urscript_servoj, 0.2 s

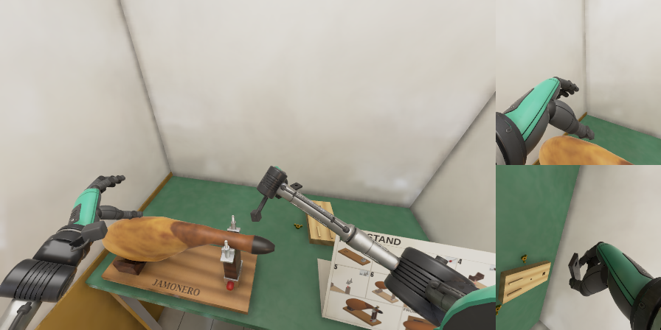R joints 31 30 -41 101 -5 -86 -5, 535 -254 280, 14 -76 -63, 92 34 -21, 13, tips 15 27 124, 15 66 125, 7 45 63, -10 43 56, -22 42 51. L joints -13 30 -2 130 -3 -31 67, 492 211 389, 71 -42 -57, -71 -41 -58, 93, tips 15 7 124, 21 -100 125, 4 -101 126, -12 -101 122, -27 -99 105. Torso joints 448. Base. Head -12 36. Camera 87 -18 743, 79 -17 -59, -21 -98 0
servoj([0.5393, 0.5268, -0.7168, 1.7570, -0.0948, -1.5086, -0.0891]) # right
rq_move(220) # right
set_thumb([0.015, 0.027, 0.124]) # right
set_index([0.015, 0.066, 0.125]) # right
set_middle([0.007, 0.045, 0.063]) # right
set_ring([-0.010, 0.043, 0.056]) # right
set_little([-0.022, 0.042, 0.051]) # right
servoj([-0.2286, 0.5161, -0.0428, 2.2688, -0.0516, -0.5484, 1.1681]) # left
rq_move(9) # left
set_thumb([0.015, 0.007, 0.124]) # left
set_index([0.021, -0.100, 0.125]) # left
set_middle([0.004, -0.101, 0.126]) # left
set_ring([-0.012, -0.101, 0.122]) # left
set_little([-0.027, -0.099, 0.105]) # left
set_torso([0.448])
set_base([0.000, 0.000, 0.0000])
set_head([-0.2109, 0.6266])

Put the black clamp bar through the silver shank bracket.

servoj([0.5175, 0.5439, -0.7221, 1.9243, -0.0234, -1.5185, -0.1642]) # right
rq_move(255) # right
set_thumb([0.017, 0.052, 0.116]) # right
set_index([0.019, 0.043, 0.117]) # right
set_middle([0.007, 0.044, 0.063]) # right
set_ring([-0.010, 0.042, 0.056]) # right
set_little([-0.021, 0.041, 0.051]) # right
servoj([-0.2294, 0.5161, -0.0422, 2.2693, -0.0520, -0.5483, 1.1682]) # left
rq_move(8) # left
set_ring([-0.013, -0.102, 0.122]) # left
set_little([-0.028, -0.101, 0.104]) # left
set_head([-0.2084, 0.6242])
